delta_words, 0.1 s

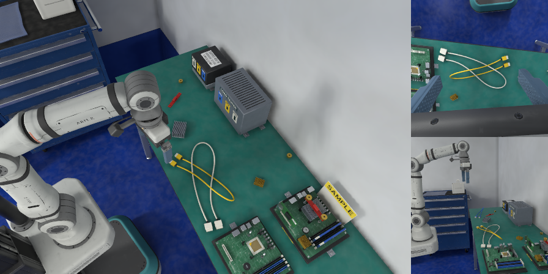R -128 713 439, 0 100 0, -65 0 76, 110. Base. Camera 1142, 2 84 55, 100 -2 0

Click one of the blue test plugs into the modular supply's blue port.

R away 2 tipaway 0 B540502552
